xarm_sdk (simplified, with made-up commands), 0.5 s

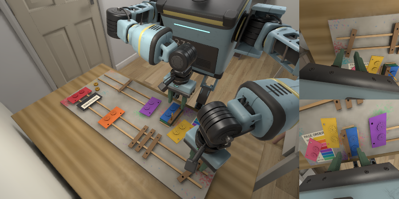R 426 101 97, 0 2 -100, 1 -100 -2, 47. L 593 275 79, 1 0 -100, -31 -95 -1, 31. Base. Camera 833 277 561, -55 -43 -72, -60 80 -2
right.set_servo_cartesian([426.1, 101.1, 96.9, -178.9, -0.2, 0.4])
right.set_gripper_position(362)
left.set_servo_cartesian([593.5, 275.3, 78.8, -179.6, -0.5, -18.0])
left.set_gripper_position(241)
base.move(0.0, 0.0, 0.0)

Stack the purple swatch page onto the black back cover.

right.set_servo_cartesian([442.9, 3.4, 94.0, -180.2, 0.3, 3.5])
right.set_gripper_position(537)
left.set_servo_cartesian([593.7, 275.0, 78.6, -179.5, -0.5, -18.0])
base.move(0.0, 0.1, 0.0)
